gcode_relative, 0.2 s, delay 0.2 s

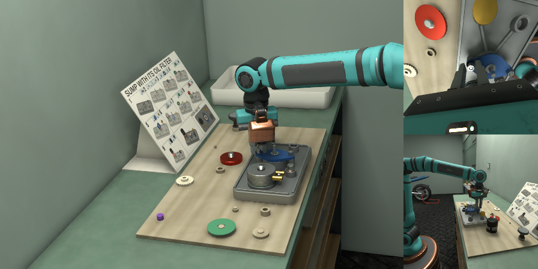R 620 -254 91, 0 0 -100, -95 -30 0, 23. Camera 385 1150 788, 25 -88 -41, -97 -23 -10

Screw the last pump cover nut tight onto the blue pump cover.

G91 G1 X-0.3 Y-0.2 Z-0.4 A0.0 B0.1 C-16.4 S0.0
